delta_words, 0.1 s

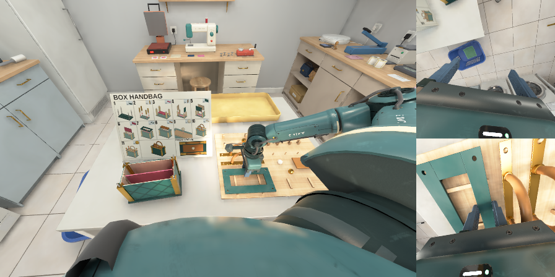R 160 553 346, 0 100 0, -5 0 100, 29. L -547 155 125, 0 100 0, -39 0 -92, 110. Base. Head -29 46. Camera 581, 0 72 70, 100 0 0

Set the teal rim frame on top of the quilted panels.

R left 1 up 18 close 29 L right 0 E501500
